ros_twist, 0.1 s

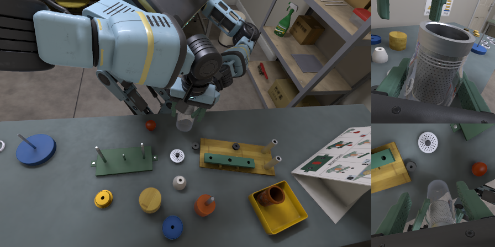R 341 -325 187, -1 -1 -100, -96 -28 2, 69. L 316 -256 126, -32 -94 -15, -95 32 0, 66. Base. Camera 426 -653 638, -14 54 -83, 90 42 13

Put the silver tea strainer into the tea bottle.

right_twist: {linear: {x: 0.040, y: -0.134, z: -0.191}, angular: {x: 0.01, y: 0.01, z: -1.00}}
right_gripper: {position: 0.069}
left_twist: {linear: {x: 0.000, y: 0.000, z: 0.000}, angular: {x: 0.00, y: 0.00, z: 0.00}}
left_gripper: {position: 0.055}
cmd_vel: {linear: {x: 0.000, y: 0.000}, angular: {z: 0.00}}
